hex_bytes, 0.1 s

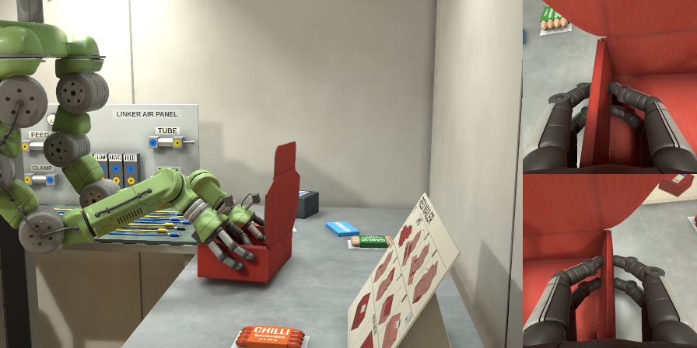R -40 462 1467, 72 66 -19, -25 -1 -97, 6, tips 18 -13 146, 18 9 145, -18 11 142, -18 -20 144. L 24 506 1710, 74 67 -10, -22 9 -97, 4, tips 19 3 143, 18 -16 145, -18 -14 143, -18 8 139. Base. Camera 531, 0 17 98, 100 1 0

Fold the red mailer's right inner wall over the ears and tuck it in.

7FF7FD808800800800FFF80080080080081E81580080E8078007E8802800800800800800800FFF800800800800800800800800800800800800800800800
